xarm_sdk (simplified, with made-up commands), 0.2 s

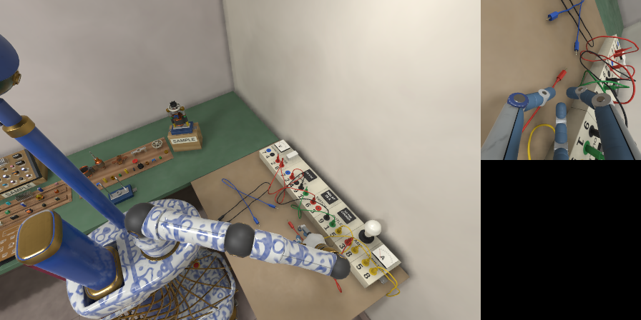R 565 -223 68, 10 74 -66, 90 21 38, 21, tips 0 -18 147, 16 9 147, -16 9 147. Base. Camera 235 -506 1052, 24 60 -76, 88 -47 -10
arm.set_servo_cartesian([565.4, -222.9, 68.3, 150.4, -40.4, 123.4])
arm.set_gripper_position(126)
arm.move_thumb(0.0, -18.5, 146.9)
arm.move_index(16.3, 9.4, 146.9)
arm.move_middle(-15.6, 9.4, 146.6)
base.move(0.0, 0.0, 0.0)

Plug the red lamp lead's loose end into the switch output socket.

arm.set_servo_cartesian([565.3, -223.2, 68.2, 150.4, -40.3, 123.4])
arm.move_thumb(0.0, -18.7, 147.2)
arm.move_index(16.2, 9.3, 147.0)
arm.move_middle(-16.3, 9.7, 146.7)
